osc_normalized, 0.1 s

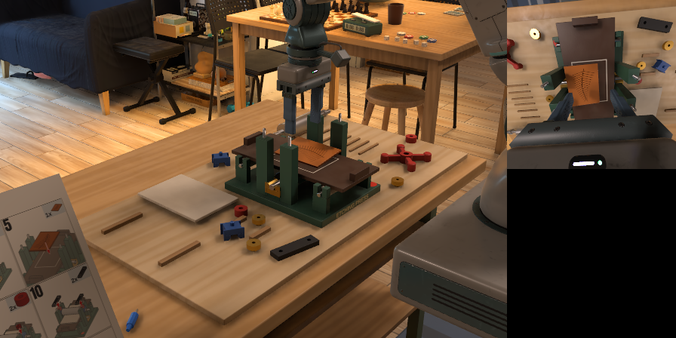R 508 -1 162, 1 1 -100, -1 100 1, 70. Base. Camera -224 935 615, 62 -66 -42, -74 -67 -2

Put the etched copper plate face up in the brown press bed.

[0.006, 0.001, -0.070, 0.005, -0.002, 0.002, 0.46, 0.000, 0.000, 0.000]
